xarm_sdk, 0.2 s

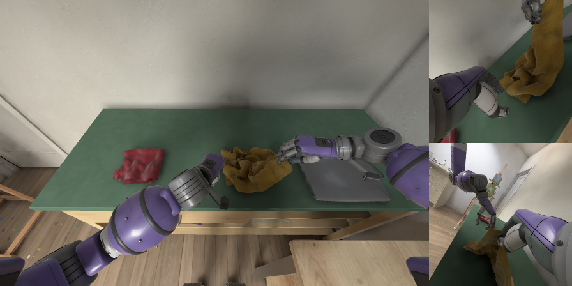R 378 -218 299, 12 49 -86, 20 84 50, 0, tips 14 50 120, 18 57 126, 4 52 123, -13 49 122. L 378 -9 222, 21 -7 -97, -91 36 -22, 37, tips 16 -20 125, 21 -73 126, 4 -73 125, -13 -74 121. Base. Head 0 49. Camera 90 0 718, 66 0 -75, 0 -100 0
right.set_servo_cartesian([377.8, -217.6, 299.0, 149.8, 0.1, 166.3])
right.set_gripper_position(0)
right.move_thumb(14.1, 50.3, 120.2)
right.move_index(18.3, 56.8, 125.8)
right.move_middle(3.8, 51.6, 123.5)
right.move_ring(-12.7, 49.0, 121.7)
left.set_servo_cartesian([377.7, -9.0, 221.6, -167.1, 0.8, -111.4])
left.set_gripper_position(332)
left.move_thumb(15.5, -20.2, 124.7)
left.move_index(20.7, -72.6, 125.5)
left.move_middle(4.0, -72.8, 125.5)
left.move_ring(-12.5, -73.6, 121.5)
base.move(0.0, 0.0, 0.0)
head.move(0.0, 48.8)

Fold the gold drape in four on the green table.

right.set_servo_cartesian([377.9, -217.3, 318.9, 149.7, 0.0, 165.4])
right.move_thumb(18.7, 68.8, 110.0)
right.move_index(19.4, 36.8, 117.3)
right.move_middle(4.6, 45.8, 120.8)
right.move_ring(-12.7, 48.9, 121.7)
left.set_servo_cartesian([374.0, -6.8, 221.3, -166.0, 0.7, -109.9])
left.set_gripper_position(324)
left.move_thumb(14.5, -21.1, 124.7)
left.move_index(20.8, -71.9, 125.5)
left.move_middle(4.0, -72.1, 125.5)
left.move_ring(-12.5, -73.0, 121.5)
base.move(0.0, 0.1, 0.0)
